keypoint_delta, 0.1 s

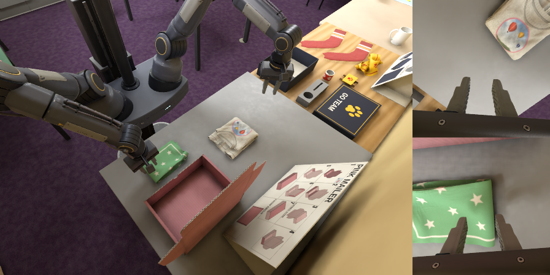R -209 774 373, 7 100 6, -72 9 -68, 40. L 264 620 637, 0 100 0, -99 0 12, 31. Base. Camera 832, 1 83 55, 100 -2 0

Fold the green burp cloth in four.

R499505499500500500500500500 L500500500 B500500500
